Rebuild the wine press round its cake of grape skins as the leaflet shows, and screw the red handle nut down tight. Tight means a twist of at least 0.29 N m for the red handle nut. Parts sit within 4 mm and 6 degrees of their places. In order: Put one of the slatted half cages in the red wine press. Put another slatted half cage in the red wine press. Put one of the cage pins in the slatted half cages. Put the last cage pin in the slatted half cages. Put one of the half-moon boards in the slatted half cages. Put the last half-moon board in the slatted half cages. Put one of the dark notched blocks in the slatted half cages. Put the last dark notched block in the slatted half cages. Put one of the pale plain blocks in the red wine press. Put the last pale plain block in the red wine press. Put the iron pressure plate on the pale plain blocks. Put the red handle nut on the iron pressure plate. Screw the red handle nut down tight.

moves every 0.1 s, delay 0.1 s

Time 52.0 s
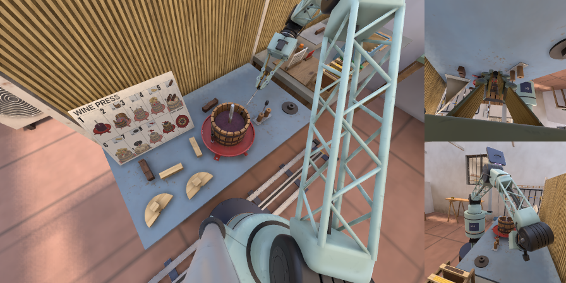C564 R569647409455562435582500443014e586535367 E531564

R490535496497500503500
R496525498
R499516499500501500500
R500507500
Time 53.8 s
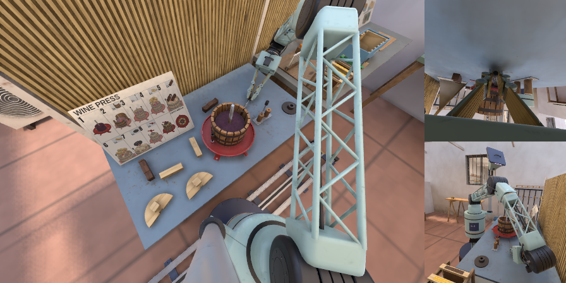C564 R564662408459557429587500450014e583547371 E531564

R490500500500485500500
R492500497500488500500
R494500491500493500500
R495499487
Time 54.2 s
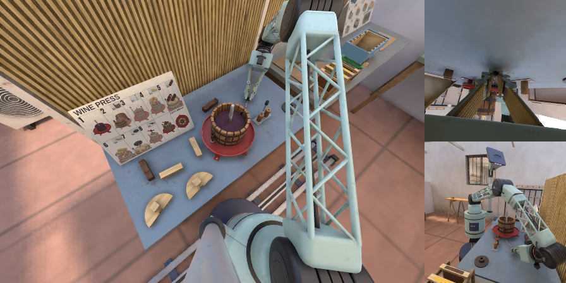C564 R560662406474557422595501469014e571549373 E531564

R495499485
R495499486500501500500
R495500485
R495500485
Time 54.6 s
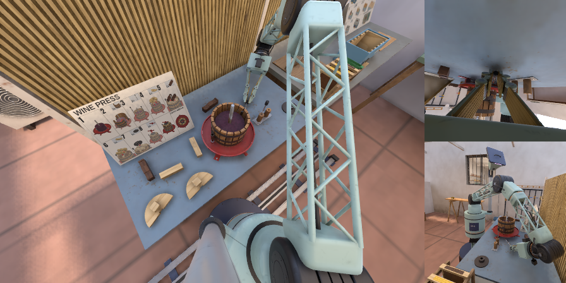C564 R557662399474557422595501469014e570543371 E531564

R495499485
R495499484
R495499483
R495499483
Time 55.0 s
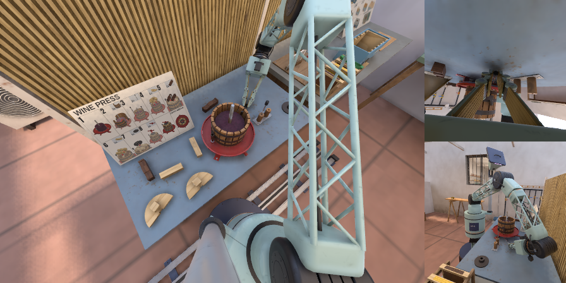C564 R555662392474557422595501469014e569536369 E531564

R494500483
R494499482
R494499482
R494499482
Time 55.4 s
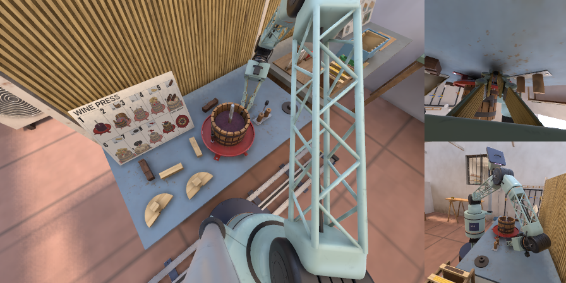C564 R553661385474557422595501468014e568531368 E531564

R494500482
R494499482
R495499483
R496500485
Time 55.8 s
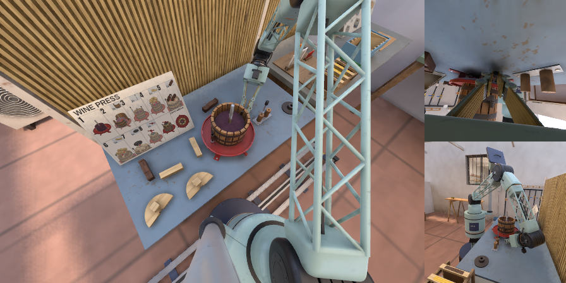C564 R550662377474557422595501468014e566524365 E531564

R498500490500504500500
R500499495500508500500
R502499497500511500500
R503500497500512500500
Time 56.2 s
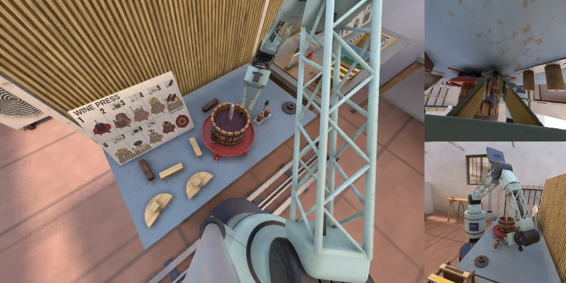C564 R550661373467557425592500460014e570521363 E531564

R503500496500513501500
R502500497500513501500
R502499497500512500500
R502499497500511500500
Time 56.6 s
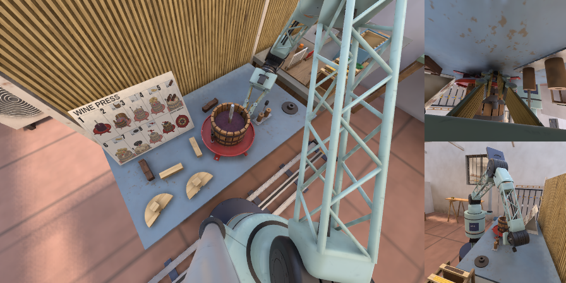C564 R551662372454557432583500444014e578518360 E531564

R502499496500511500500
R502500498501512500500
R502500501500511500500
R503500505500511500500
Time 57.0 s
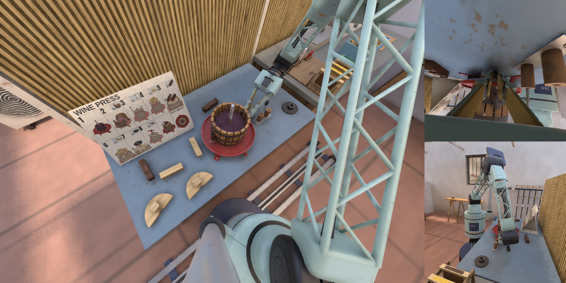C564 R551662371444557440574500432014e584516358 E531564

R503500509500510500500
R504499511500510500500
R503500511500510500500
R504500511501510500500
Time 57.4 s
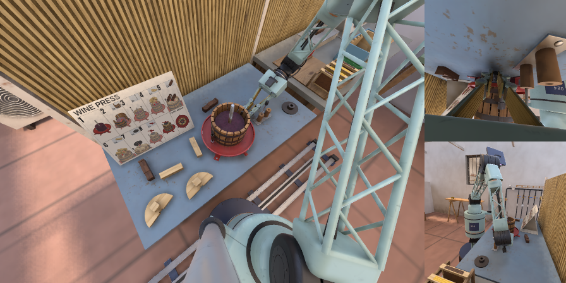C564 R553661375435557449561500421014e591515356 E531564

R503500512501511500500
R503500511500511500500
R502500511500510500500
R502500512501511500500
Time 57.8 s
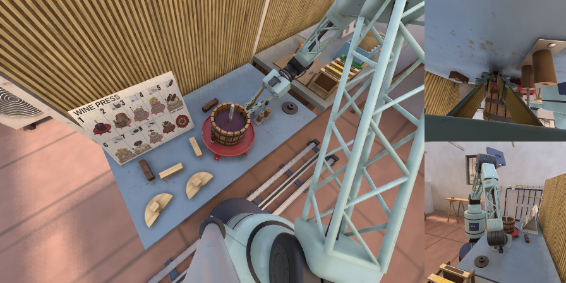C564 R554662379429557459550500414014e595514354 E531564

R502500512501511500500
R502499511501510500500
R502500509500508500500
R504500508500506500500
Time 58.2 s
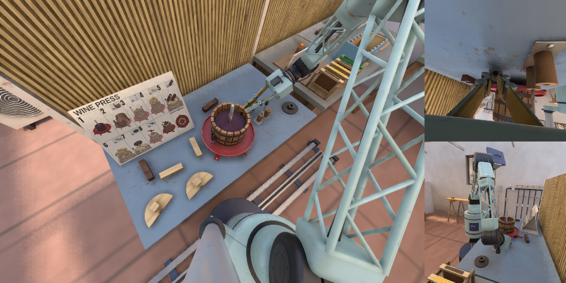C564 R555661385423557471536500407014e600512352 E531564

R513500509
R524500510
R531500511
R532500511
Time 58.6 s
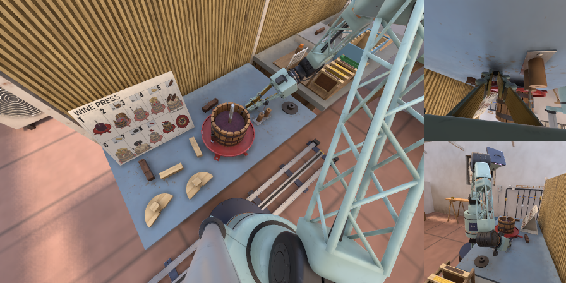C564 R564661389423557473533501406014e606515351 E531564

R525500509
R516500506
R506501502
R501501500
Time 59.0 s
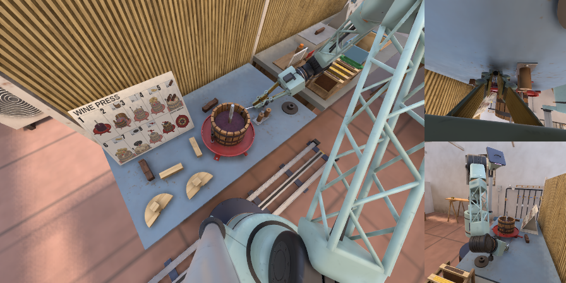C564 R571661392422557473533501406014e610518351 E531564

hold
hold
hold
R500500503500497500500
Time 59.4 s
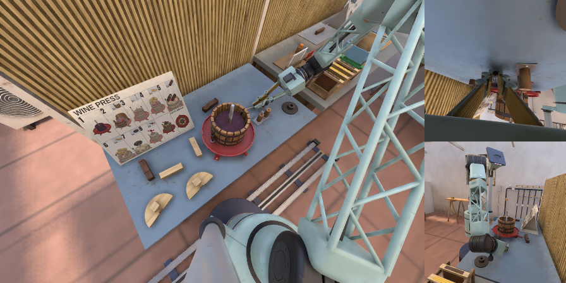C564 R571662392423557473533501406014e610517351 E531564

R499500507500493500500
R498500511499489500500
R498500513499486500500
R498500514499485500500
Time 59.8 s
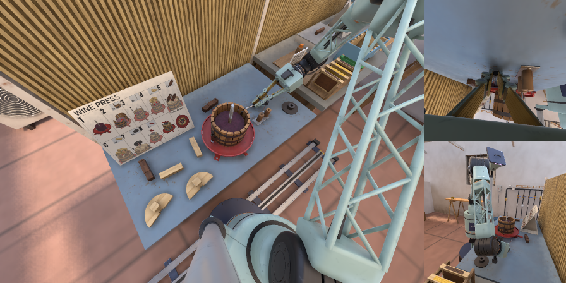C564 R571661396428558462547500412014e606523356 E531564

R497501514500485500500
R498501513500486500500
R497501511500487500500
R493500503500492500500
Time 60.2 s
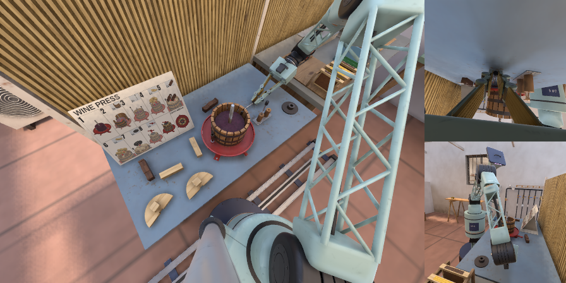C564 R570661401438558447565500424014e598533362 E531564

R487500493500496500500
R485500486
R484500485500500500500
R484500484
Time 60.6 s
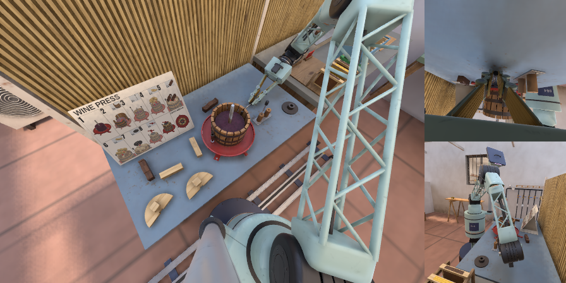C564 R564662397440558445567500426014e594529362 E531564

R483499485
R483499485
R483499485
R484499484
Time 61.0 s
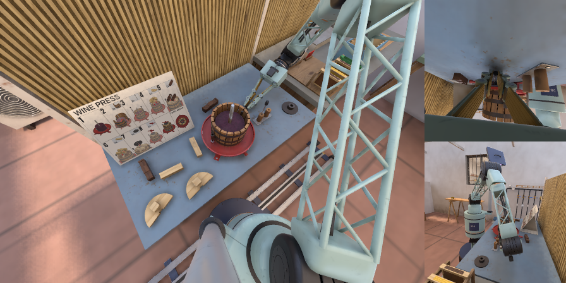C564 R557662390440558445567500426014e589524361 E531564

R484499484
R484500484
R483500485
R483499485
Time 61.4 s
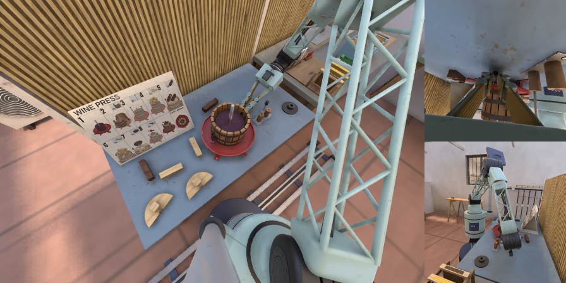C564 R550662384440558445567500426014e587520360 E531564

R485499485
R489500488500501500500
R494500493500503501500
R500499496499507501500
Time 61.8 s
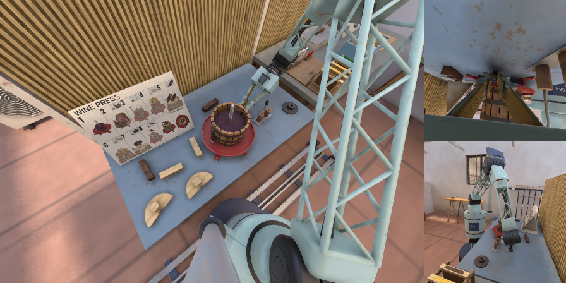C564 R545662378439558446566500425014e583515358 E531564

R504499498499510500500
R505499498500511500500
R506500499501510500500
R506500498500510500500
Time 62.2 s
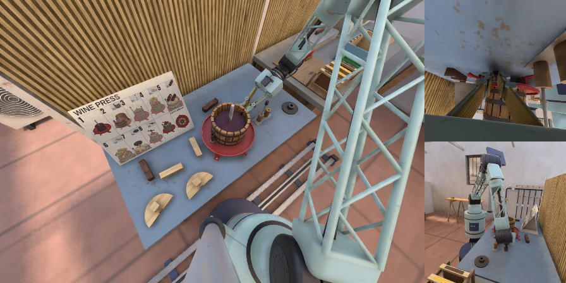C564 R546662377432558455555500416014e589512355 E531564

R506500498500510500500
R506499499500510500500
R506499499500510500500
R509500503500507500500
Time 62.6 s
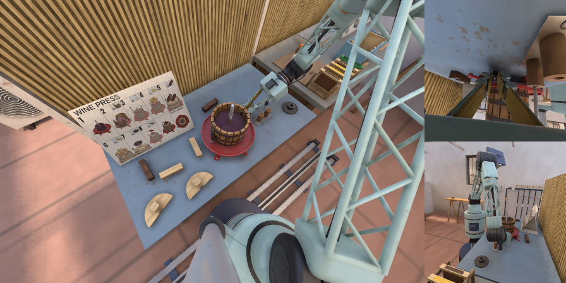C564 R549661376427558464544500410014e595509351 E531564

R515500507500505500500
R526500514
R537500516
R541501519
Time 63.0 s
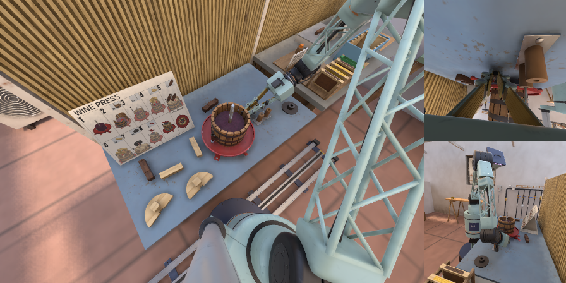C564 R560661381425558468540500408014e602512350 E531564

R541500519
R539501518
R534501515
R524501511
